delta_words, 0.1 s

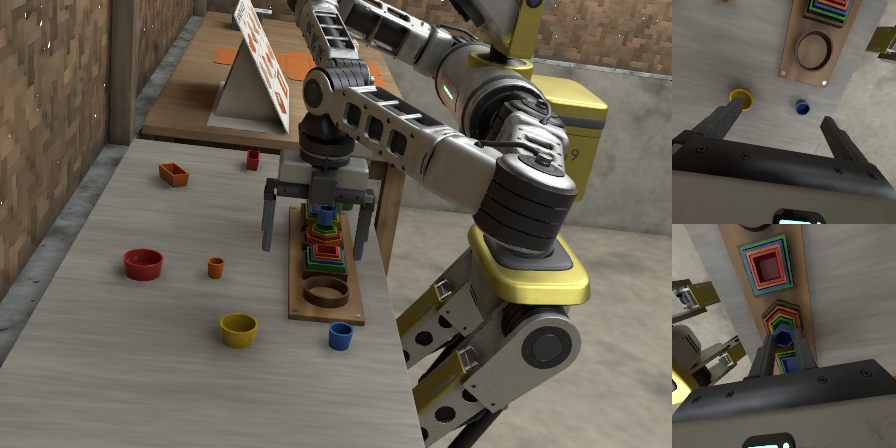R 55 490 1194, 0 100 0, -100 0 -5, 25. L 32 449 944, 0 100 0, 100 0 5, 110. Base. Camera 581, 6 40 91, 99 -14 0

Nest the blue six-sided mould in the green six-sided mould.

R right 2 down 8 tipaway 0 close 4 L right 0 B500500500
